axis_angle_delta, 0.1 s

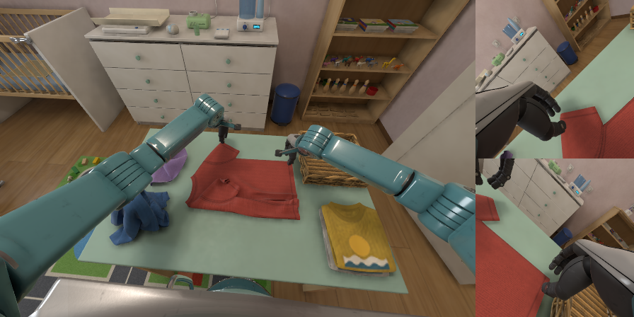R 568 -147 845, 0 0 -100, 100 0 0, 28, tips 15 25 124, 21 68 125, 4 68 125. L 640 109 850, -8 1 -100, -100 4 8, 20, tips 16 -31 123, 21 -65 124, 4 -68 124. Base. Camera 136 7 1375, 61 5 -79, 9 -100 0

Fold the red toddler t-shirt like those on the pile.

right position: 0.3 -0.1 -0.9; rotation: 0.08 -0.89 0.44 0.1; thumb: 0.0 0.0 0.0; index: 0.0 0.0 0.0; middle: 0.0 0.0 0.0
left position: 0.5 -0.2 -1.2; rotation: -0.10 -0.36 -0.93 5.6; gripper: 3.0; thumb: -0.1 0.7 0.1; index: 0.0 -0.5 0.1; middle: 0.0 -0.2 0.0
